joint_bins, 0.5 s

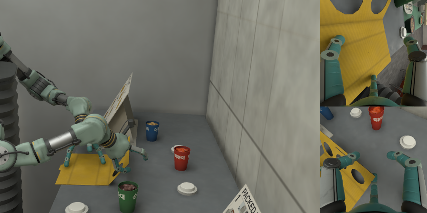R joints 17 27 -6 95 -154 73 -98, 599 -270 103, 67 36 -65, 7 -90 -43, 72, tips 0 -44 146, 38 22 147, -37 24 147. L joints 39 15 -66 85 -125 58 -53, 447 -120 45, 2 -75 -66, 7 -66 75, 142, tips 0 82 147, 72 -37 147, -71 -41 147. Torso joints 469. Base. Camera 288 -1488 683, 30 91 -29, 96 -29 6

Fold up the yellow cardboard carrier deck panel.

108 132 133 164 117 140 142 129 128 128 128 128 128 128 128 127 128 128 128 128 128 128 128 128 255 128 128 128 127 124 128 128 128 128 128 128 128 128
